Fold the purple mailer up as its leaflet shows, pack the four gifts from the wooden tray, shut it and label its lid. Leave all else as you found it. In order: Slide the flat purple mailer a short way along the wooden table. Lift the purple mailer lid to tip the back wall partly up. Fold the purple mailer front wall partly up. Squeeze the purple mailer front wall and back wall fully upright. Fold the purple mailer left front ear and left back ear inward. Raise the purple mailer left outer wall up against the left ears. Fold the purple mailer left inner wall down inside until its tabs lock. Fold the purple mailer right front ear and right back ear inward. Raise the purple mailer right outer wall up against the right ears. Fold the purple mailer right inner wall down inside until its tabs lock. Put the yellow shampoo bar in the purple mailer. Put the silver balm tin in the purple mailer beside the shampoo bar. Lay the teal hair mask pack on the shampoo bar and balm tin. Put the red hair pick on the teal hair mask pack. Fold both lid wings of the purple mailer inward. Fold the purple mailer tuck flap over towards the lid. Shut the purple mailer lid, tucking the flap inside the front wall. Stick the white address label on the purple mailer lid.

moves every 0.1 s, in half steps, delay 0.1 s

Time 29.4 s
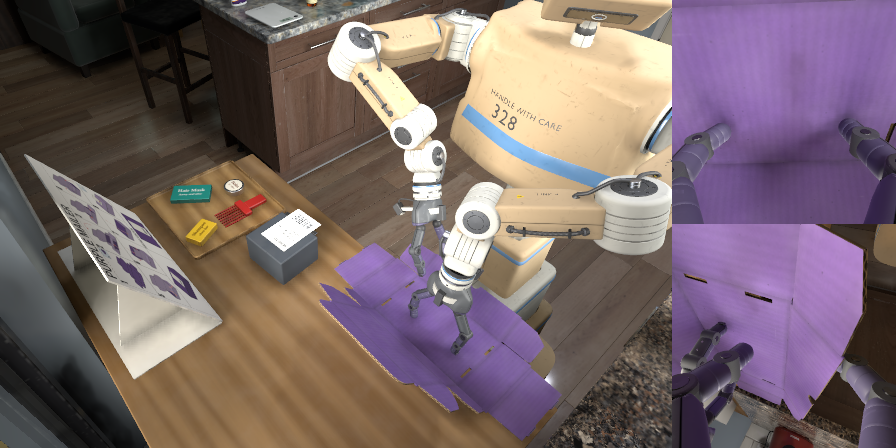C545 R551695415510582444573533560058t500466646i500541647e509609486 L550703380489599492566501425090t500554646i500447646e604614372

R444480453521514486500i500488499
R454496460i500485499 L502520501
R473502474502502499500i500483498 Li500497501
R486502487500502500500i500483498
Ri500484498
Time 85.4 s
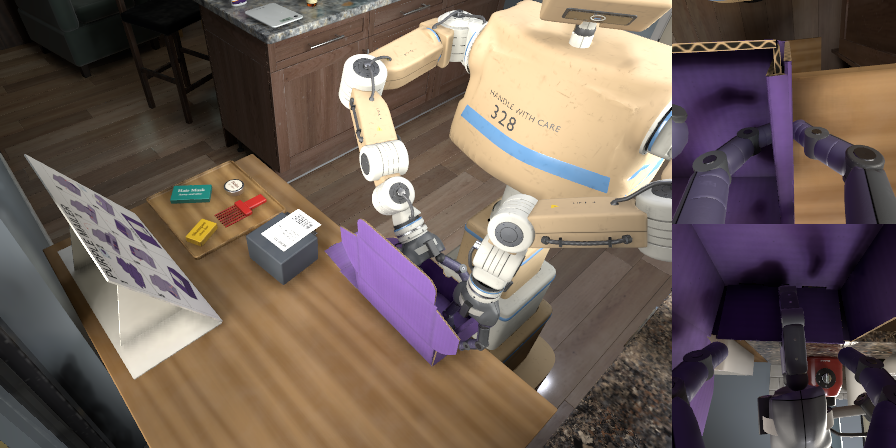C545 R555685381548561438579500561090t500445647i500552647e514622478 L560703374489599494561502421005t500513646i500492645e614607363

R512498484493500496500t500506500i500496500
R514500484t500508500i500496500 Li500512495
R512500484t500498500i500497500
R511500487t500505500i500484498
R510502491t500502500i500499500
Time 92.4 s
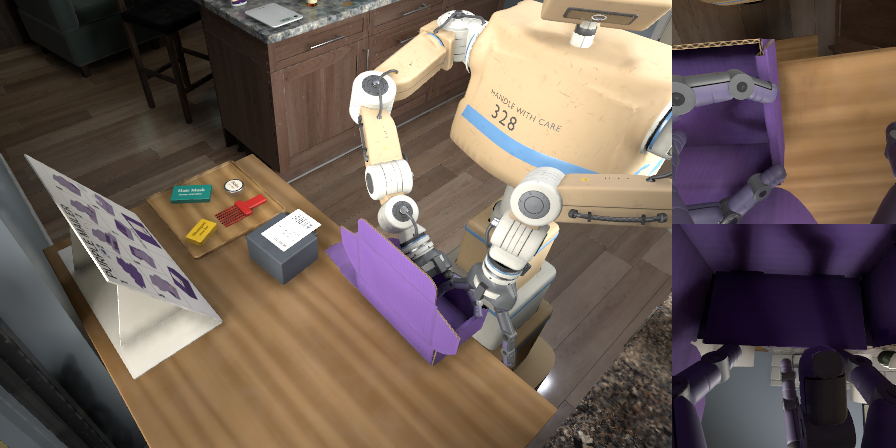C545 R559688374551555434579500561070t500456646i500543647e519629474 L564687372487599495557503418126t500592635i500410636e621598360

L533484475503538518500
Ri500507501 L535490474503542520500t500500499i500497498e585504463
L535492476503544520500i500495497
L529494478503542520500i500493496
L521498478503542520500i500497498
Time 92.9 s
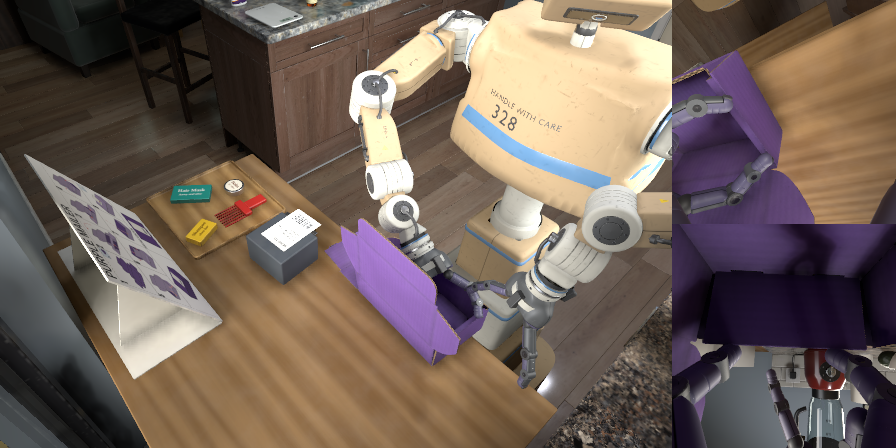C545 R559688374550555434579501561070t500456646i500543647e519629474 L571683365470595504525512404126t500595632i500407634e642597350

Ri500507501 L514502482501542520500i500501500
L509504487501542520500i500502501
L504506491501540518500
L500508492503540518500
L500508492503540520500
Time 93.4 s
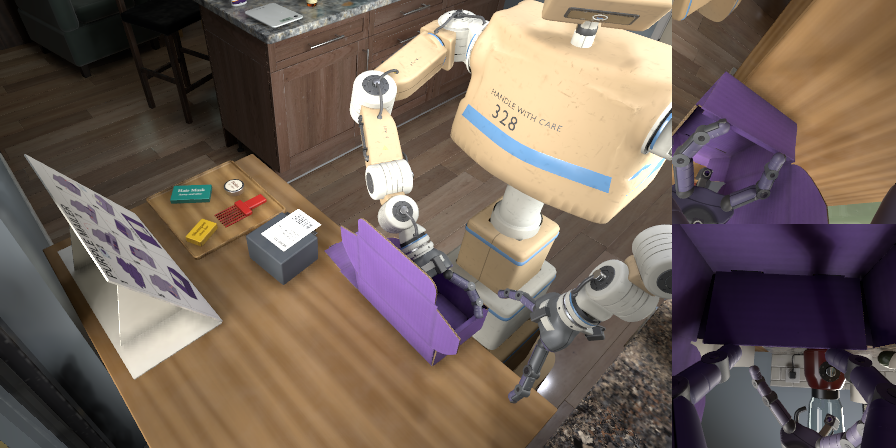C545 R559688374551555434579500561070t500456646i500543647e519629474 L575683360458589519486515402126t500595632i500405633e656603347

L500508492503540520500
L499508490501540520500
L500510492501542520500
L500508492501540520500
L498508494501540520500
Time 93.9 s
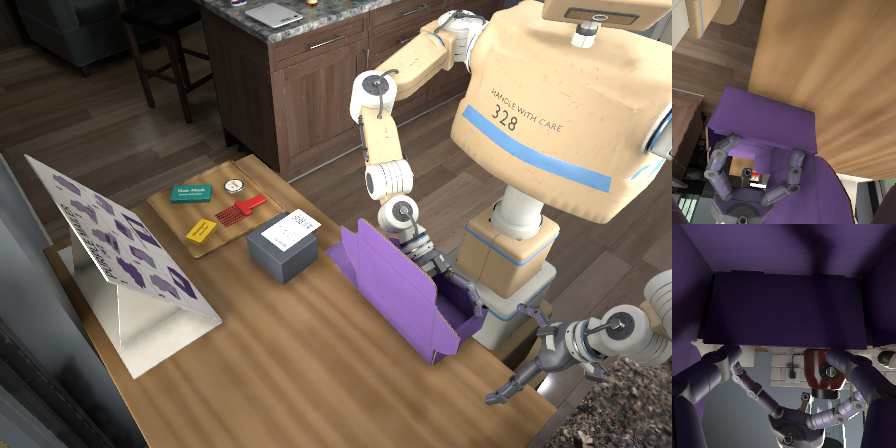C545 R559688374551555434579500561070t500456646i500543647e519629474 L574686358454580538449511415126t500595632i500405633e658608346

L495510497504540522500
Ri500507500 L492516502506538521500
L485520512508528521500
L478524526511518520500
Rt500498501 L474526534514508515500
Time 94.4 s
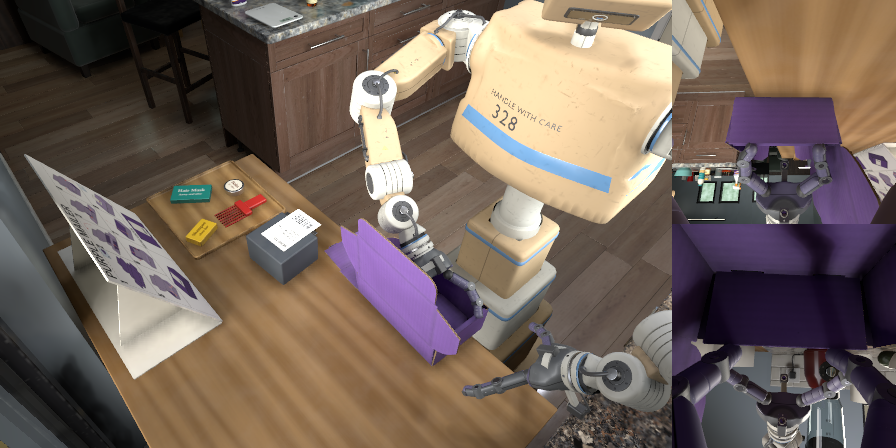C545 R559688374551555434579500561070t500457646i500543647e519629474 L573690358455569556423502436126t500595632i500405633e651614346

L472524536513502511500
L473522538511498510500
L473518540508498508500
R499528511 L473514538505500505500
Rt500497500 L476510535503500503500
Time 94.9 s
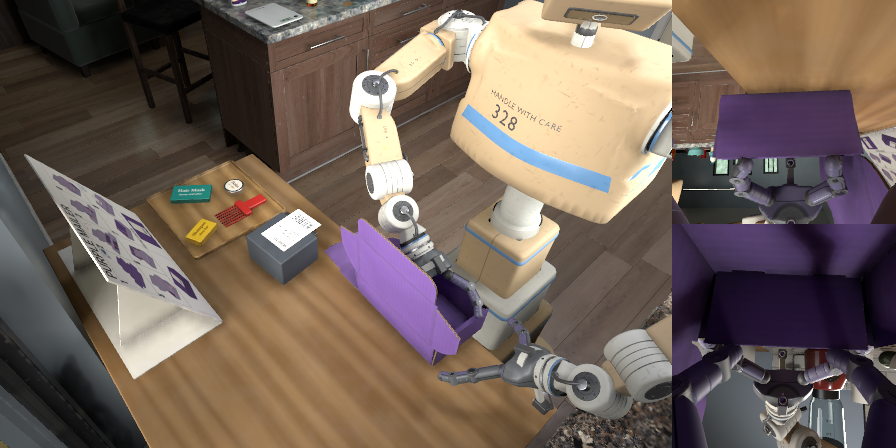C545 R559688374550555434579501561070t500457646i500543646e519629474 L565696367451558565420500440126t500595632i500405633e647624347

Ri500506501 L479504530
L485502522
L487500520
L486502518
L491500513
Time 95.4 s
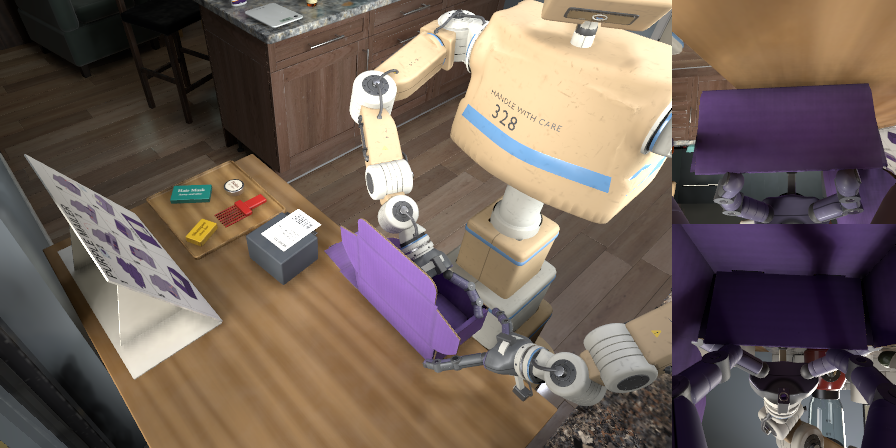C545 R559688374550555434579501561070t500457646i500543646e519629474 L560698374450556566420500440126t500595632i500405633e644627348

Rt500497500
hold
Ri500506501
Lt500497503i500505503
L502496501
R499530511 L502496499t500496503i500505503
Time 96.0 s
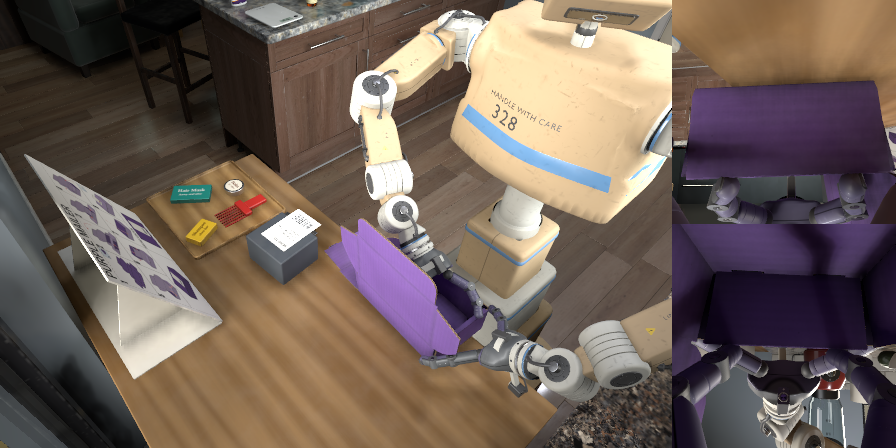C545 R559688374551555434579500561070t500457646i500543647e519629474 L559698375450556566420500440126t500594632i500406634e643627348

L501494498t500495504i500505504
R499532511t500496501 L501494498i500505504
R497534511 L503494497t500496503
L503494497t500496503i500506504
Lt500496503i500506504
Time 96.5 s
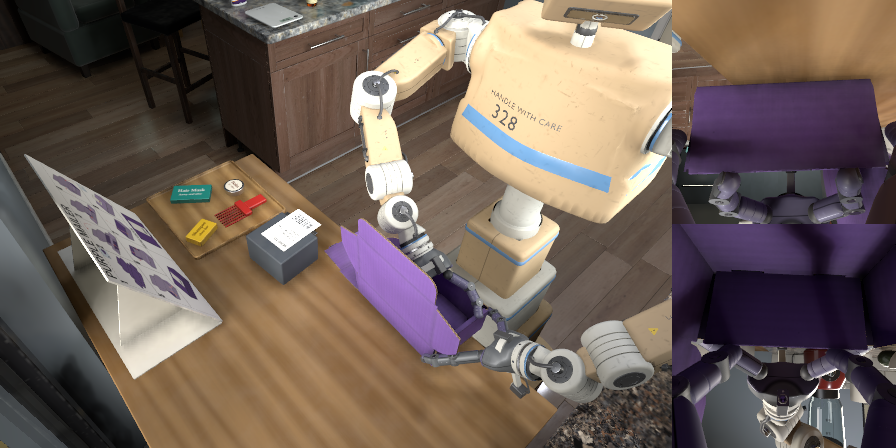C545 R559688374551555434579500561070t500457646i500543647e519629474 L560697374450556566420499439126t500588638i500414639e643627348

Ri500505501 Lt500496503i500506503
Rt500496500 Lt500496503i500505503
Lt500499501i500501500
Lt500494503i500511505
Lt500486505i500524508
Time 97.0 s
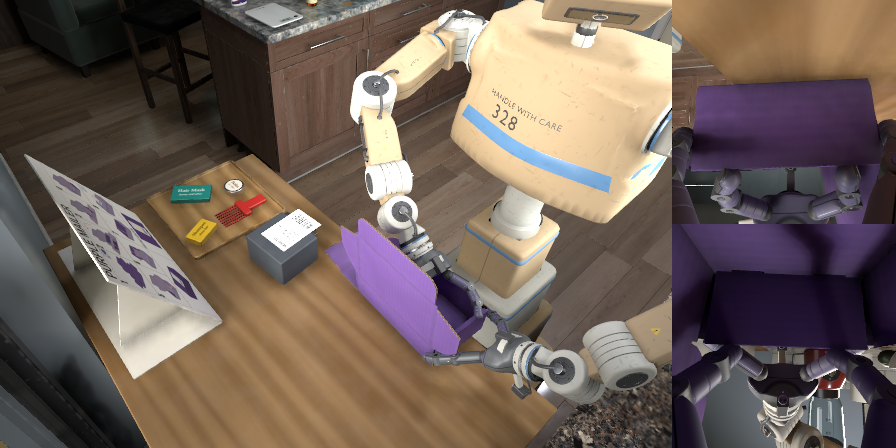C545 R559688374551555434579500561070t500457646i500543647e519630474 L560697374450556566420499439126t500584641i500418642e644627348

Lt500480507i500534509
Lt500481506
Rt500497500 Lt500477507i500536508
Lt500477507
Lt500478507
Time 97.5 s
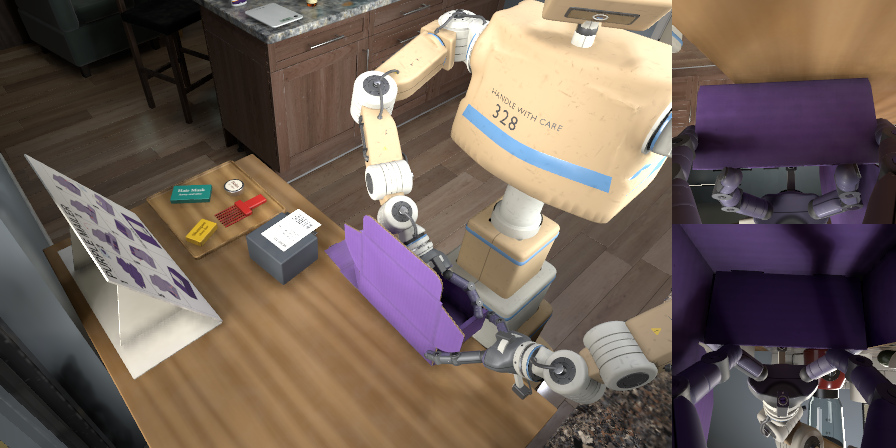C545 R559688374551555434579500561070t500456646i500543647e519630474 L560697374450556566420499440126t500578643i500425645e644626348

R499530511t500488500i500514500
R499518511t500474499i500529498 L499502504
R497504513t500458495i500542495
R493486520t500450484i500555482
R486474535t500464484i500548476 L500502506
R467474554t500474484i500514491
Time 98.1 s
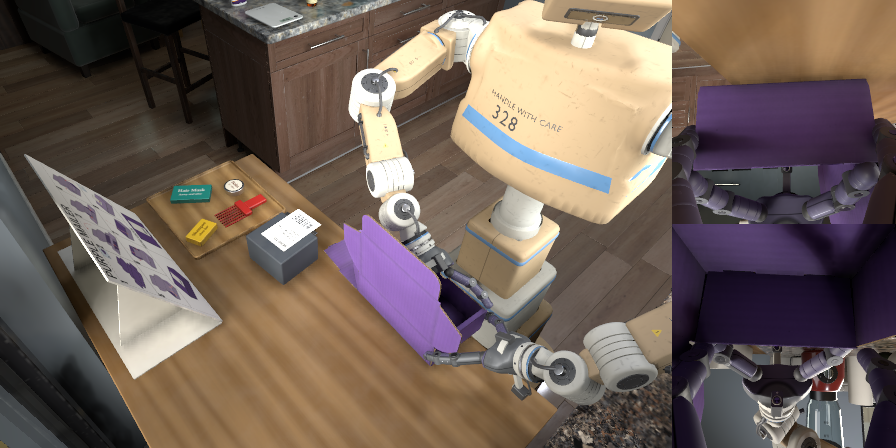C545 R560688376551557436579500562126t500428646i500580643e518628475 L559697373449556566421499439126t500579643i500426645e644627348

R455484572t500481487i500493503 Li500531507
R451494581t500487490i500485509 L510502506500498500500
R447498582501502502500t500491493i500490506 L510502506
R447498580502500501500t500495496 L508502506500496500500e504498499
R448498578502498501500t500497499 L508502508
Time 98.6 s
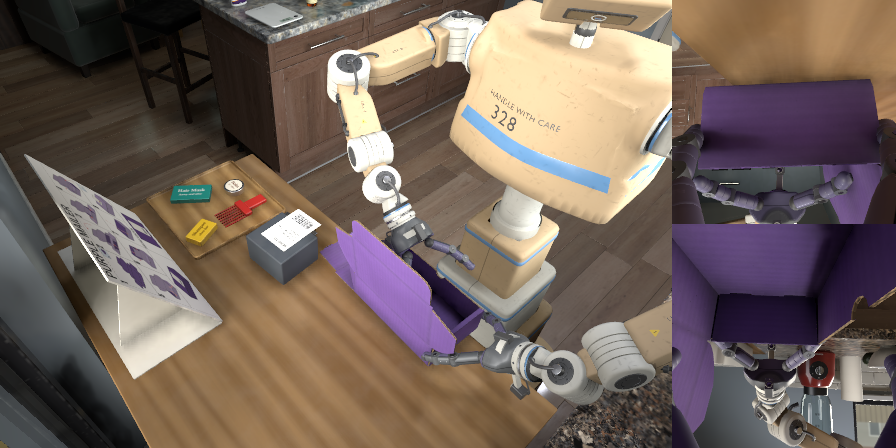C545 R550685393550558435579500561126t500411635i500588638e505625492 L559697374449556566421500439126t500581642i500427647e644627348

R448498578502496501500t500499500e474482567 L508502508500496500500
R448500578502494501500t500501502e479482561 L508502506500496500500
R448498578502494501500t500502502e483482560 L508502506500496500500
R450500577502496501500t500503503 L506502507
R449502575502498501500t500503503 L506502507500498500500
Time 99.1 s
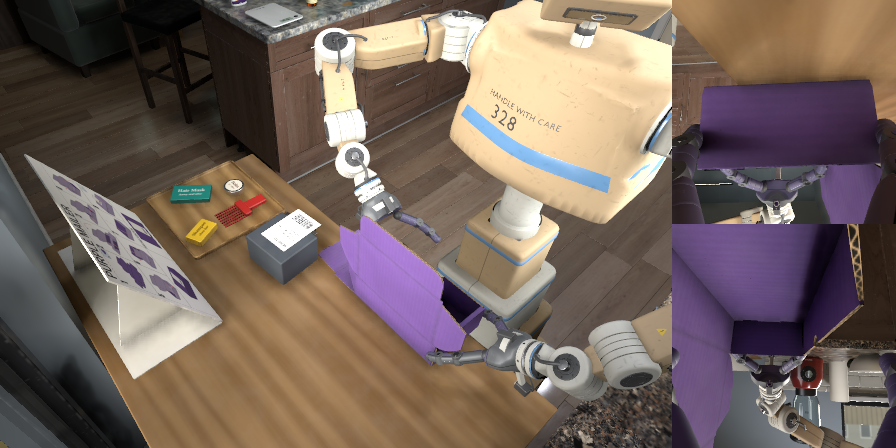C545 R537685413551560438577500564126t500411636i500586640e498620510 L560697374447556564423500436126t500580643i500427646e647626347

R447504574505498503500
R442512563505498505500 L503502505t500474508i500530506
R440524549507498504500
R448542522507500504500
R457552503505500505500
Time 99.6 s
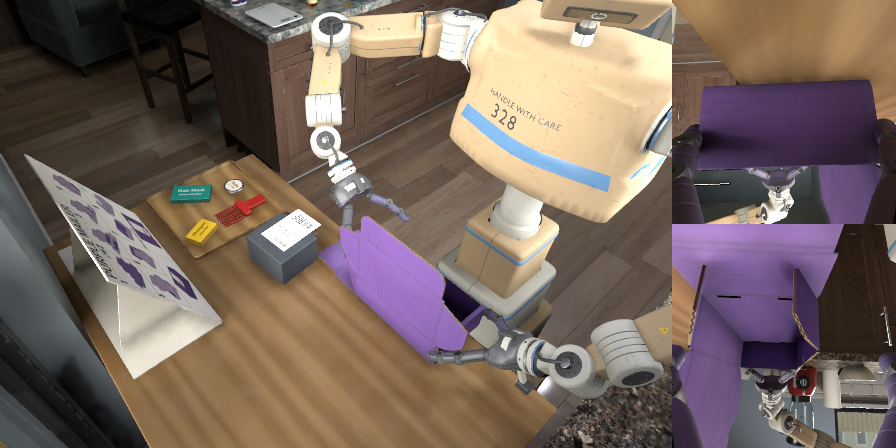C545 R522688430550563441576500565126t500413639i500586640e497618523 L561697375446556563424500435126t500580643i500426646e648626347

R473548493505500505500
R484534494
R493516498
hold
L503502505499500498500
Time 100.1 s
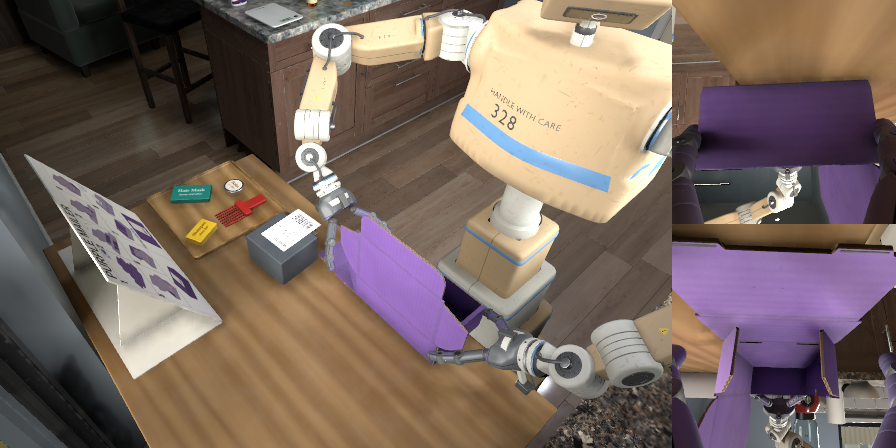C545 R514699429549567444576500565126t500414639i500586640e497622518 L560697375446555563424500435126t500579643i500426646e648626347

hold
hold
R506510492495500497500t500510506i500491506
R510520485490500492500t500513507i500487507
R509516487492500492500t500513506i500486506 L503502503
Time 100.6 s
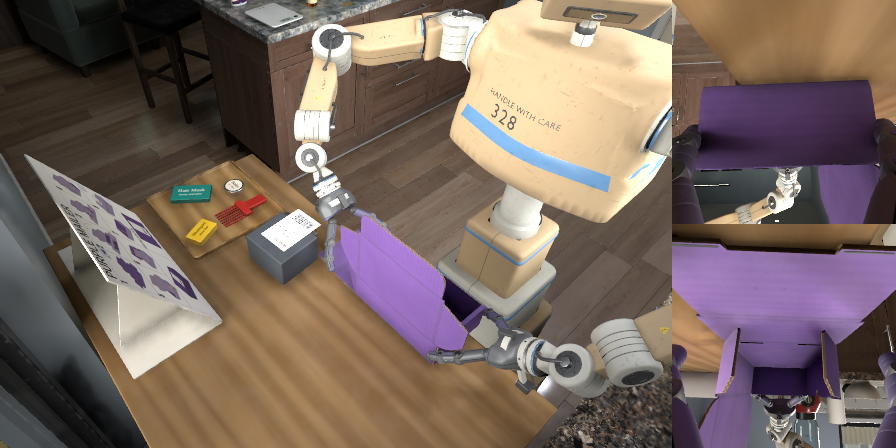C545 R515700429549566443576500565126t500415640i500584641e498623517 L561697375446556563424500435126t500579643i500426646e648626347

R506504492495500497500t500509503i500486503
Rt500505501i500489501
R504496501t500504500i500488500
Rt500505500i500489500
R501496502t500509500i500489500
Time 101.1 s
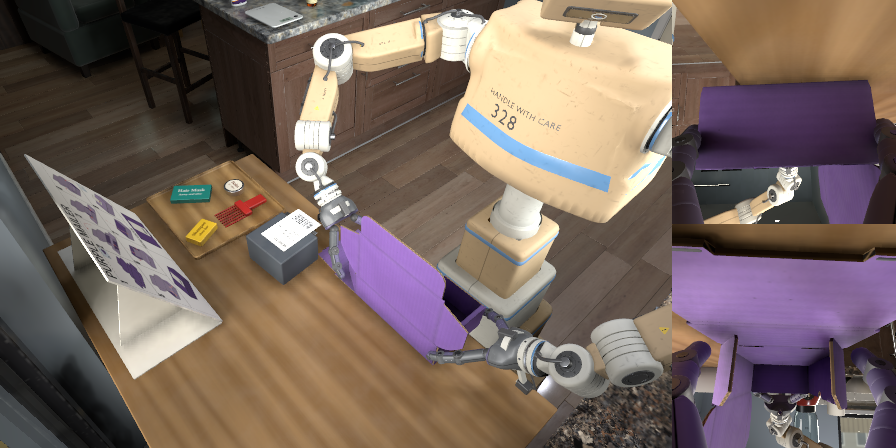C545 R516702426551562440576500565116t500431647i500563647e498627516 L561697375446556563424500435126t500579643i500426646e648626347

R502496501t500510500i500489500
R504496499t500509500i500489500
R505496497t500507500i500489500
R505496497t500507500i500496500
R507496496t500508499i500495500
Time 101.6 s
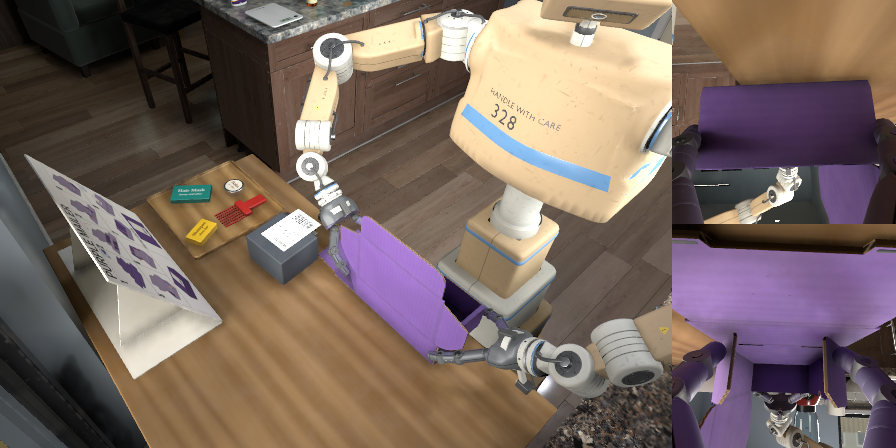C545 R516702426551562440576500565087t500444647i500547647e498627516 L561697375446556563424500435126t500579643i500426646e648626347

R507496496503500503500t500509500i500501500
R507496496505500505500t500505500
R507494496508500506500t500501500i500491499 Lt500474508i500530507
R507494496508500506500
R507494496508500506500t500503500i500489499
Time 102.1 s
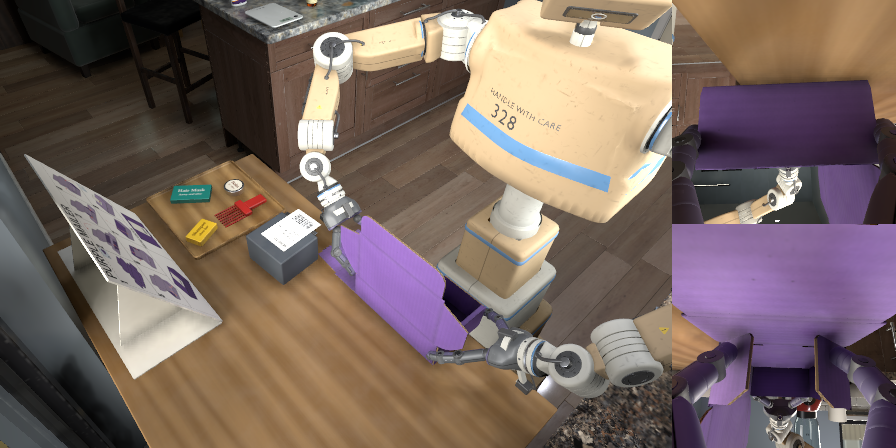C545 R517701424549566443576500565076t500453646i500545647e498625514 L561697375446556563424500435126t500579643i500426646e648626347

R510492491508500508500t500507500i500492500
R513488486514500513500t500508500i500493500
R523486477518502522500i500492499e510458450
R531484469520506528500t500505499i500491499e515454438
R536486466517508526500t500505499i500499500e520462435
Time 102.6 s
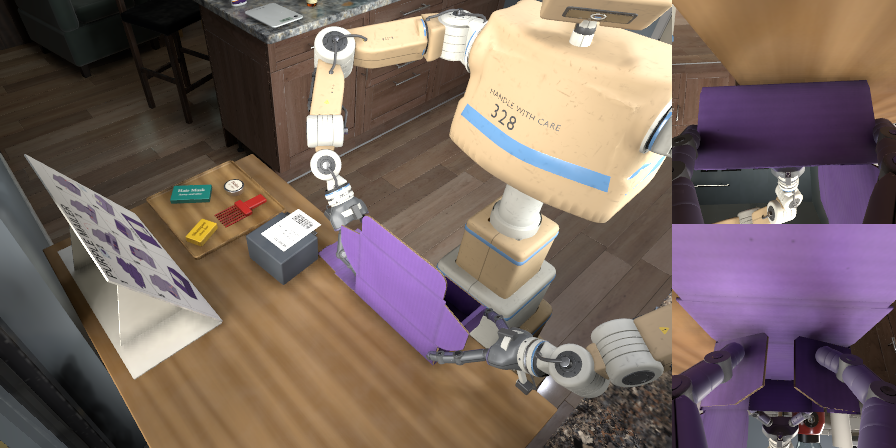C545 R520700421541576450576501565057t500459646i500533646e499619507 L560697374446556563424500435126t500579644i500425646e648626347

R538486463512506524500t500505499i500500501e524468434
R538492463509504518500t500502500i500504501
R536492464506502515500t500499500i500505500
R531494467505502511500t500497501i500506500
R526494474504502509500t500496500i500506500
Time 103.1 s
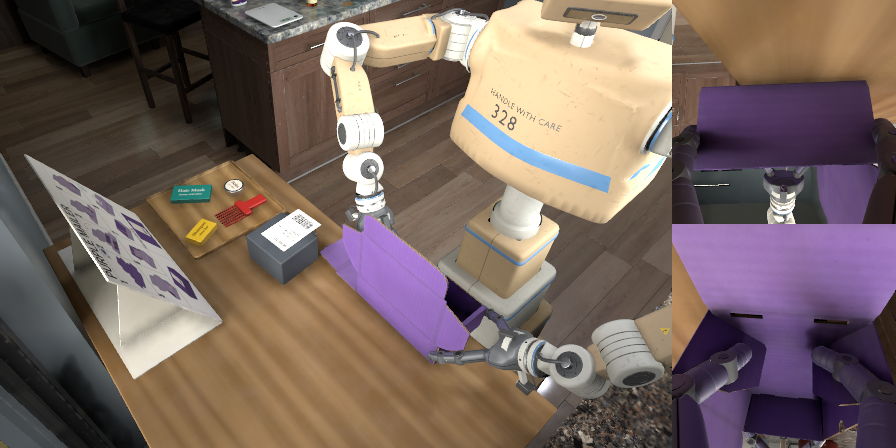C545 R528698412523588458578509561050t500465645i500531646e505611492 L561697374446556563424500435126t500578644i500425645e648626347

R517496485i500505500
R504496499t500497500i500505500
R482492525496500493500
R463488547493498487500t500498501
R451486558492496484500
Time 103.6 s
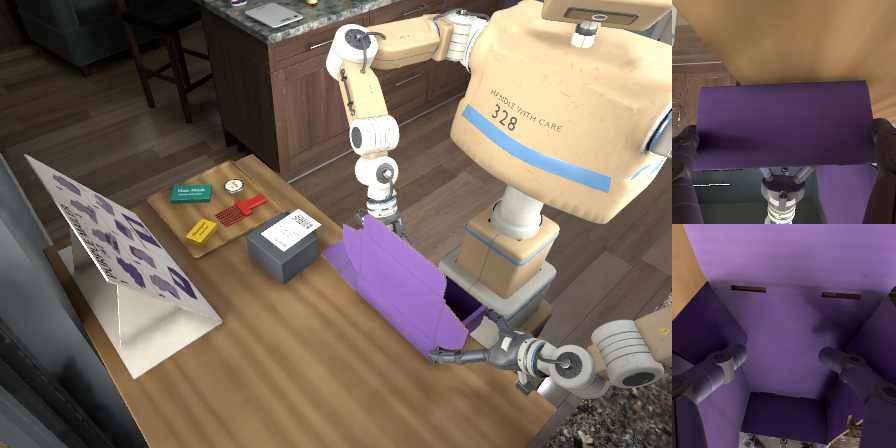C545 R530697410521589459579510561060t500461646i500537646e507610489 L561697374446556563424500435126t500578644i500424645e648626347

R455486555493494483500t500498500i500502500
R472490536495496489500t500498500i500503501
hold
hold
hold
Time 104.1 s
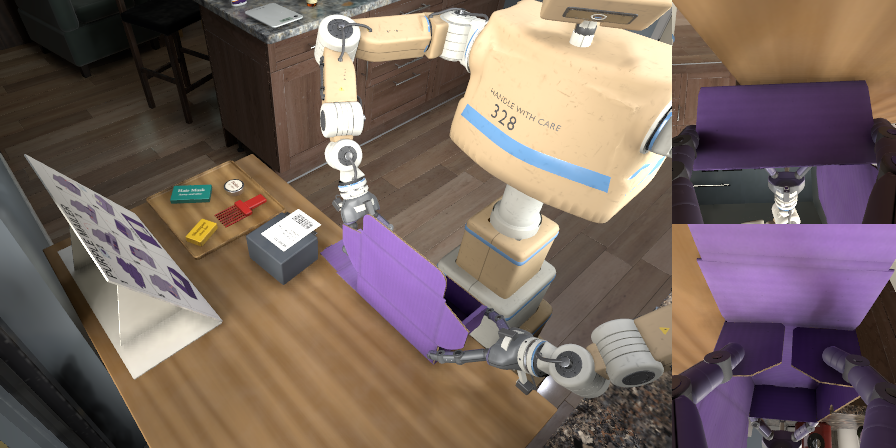C545 R521695420531584455578505563066t500458646i500541647e500612503 L561697374446556563424500435126t500578644i500424645e648626347

hold
L501496502500500500500
hold
L501498504
hold
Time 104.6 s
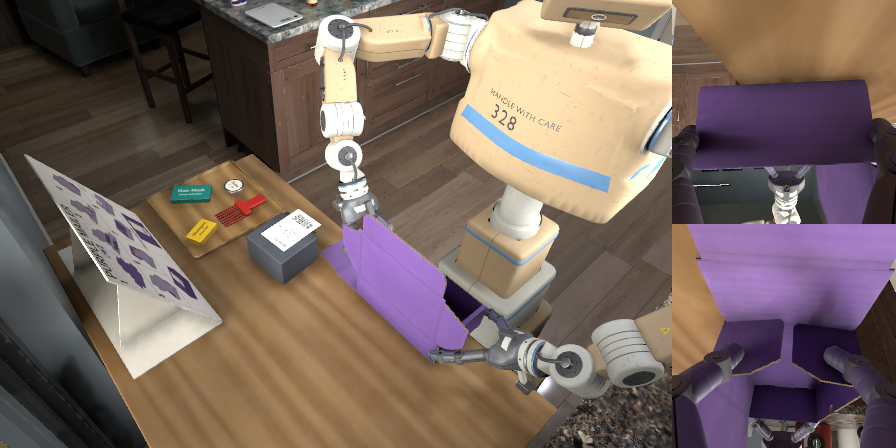C545 R521695420531584455578505563067t500458646i500542647e500612503 L561697374446556563424499435126t500577644i500424645e648626347

hold
L501498504
R499496502 L502500506
hold
R499498502 L501498504
Lt500477506i500533507
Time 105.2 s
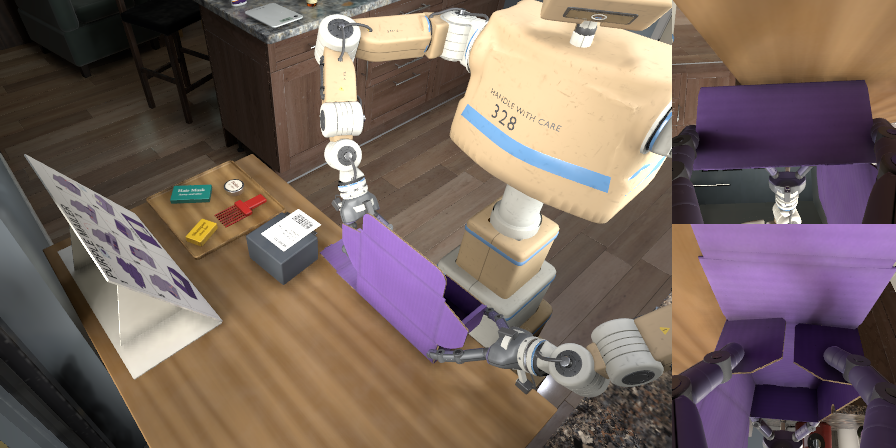C545 R521695420531584455578505563067t500458646i500542647e500612503 L561697375446556563424499435126t500577644i500424645e648626347

L501498502499500498500
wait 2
Lt500483505i500525507
Lt500495502i500508503
Lt500501500i500499500
Lt500503499i500497498
Lt500504498i500496497
L501498504t500510493i500490493
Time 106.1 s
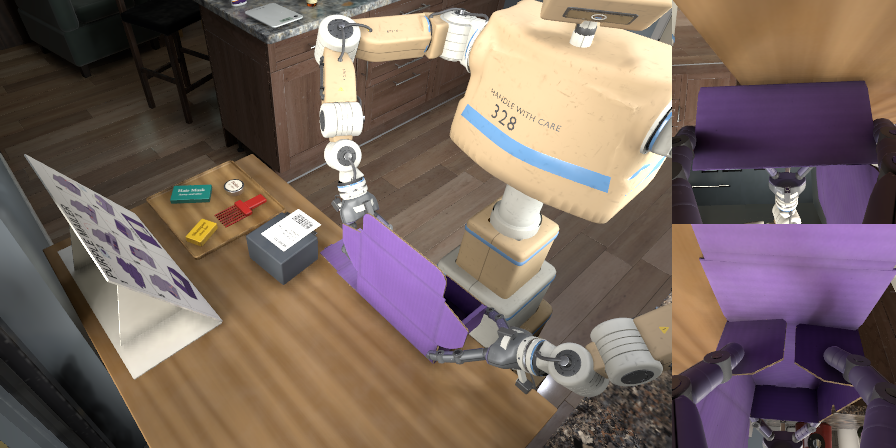C545 R521695420531584455578505563067t500458646i500542647e500612503 L561697375446556563424500435126t500580643i500421644e648626347

Lt500508494
Lt500504497i500496498
hold
hold
Lt500499501
hold
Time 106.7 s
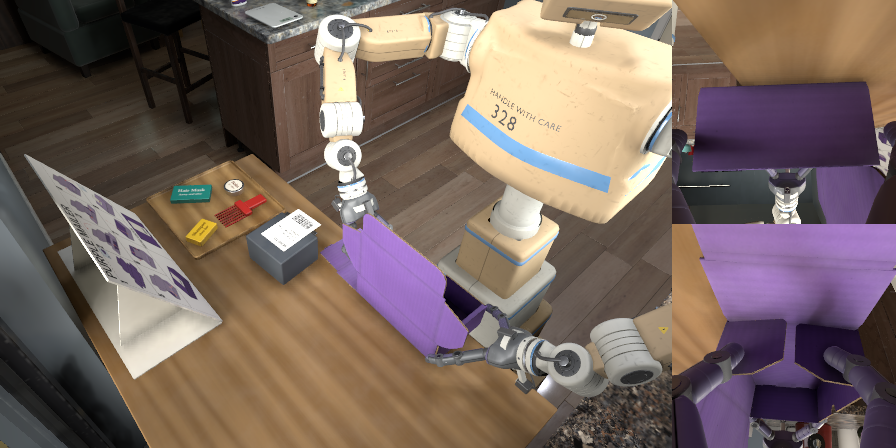C545 R521695420531584455578505563067t500458646i500542647e500612503 L561697375446556563424500435126t500587638i500414639e648626347

L504494501
L512486491
L519478478
L526474473
L524476475
L517484485
